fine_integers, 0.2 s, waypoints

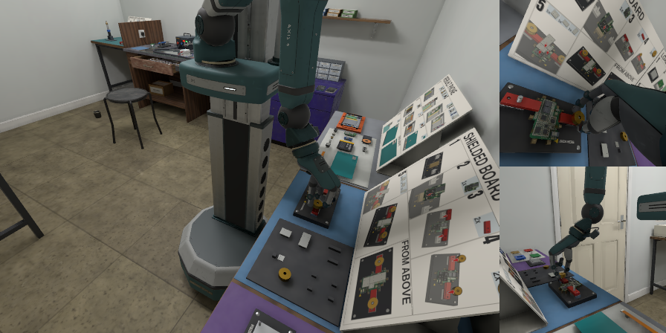R 250 430 48, 1 1 -100, 43 90 2, 2, tips 2 33 124, 28 56 125, 7 45 69. Base. Camera 742 462 483, -73 -35 -58, -46 89 4
24957,42998,4844,6863,30575,255,225,157,3347,12450,2811,5618,12508,686,4527,6921,0,0,0

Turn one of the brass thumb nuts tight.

24956,43028,4846,6863,30572,256,0,978,3963,12436,2422,4919,12273,686,4522,6838,-8,0,-1
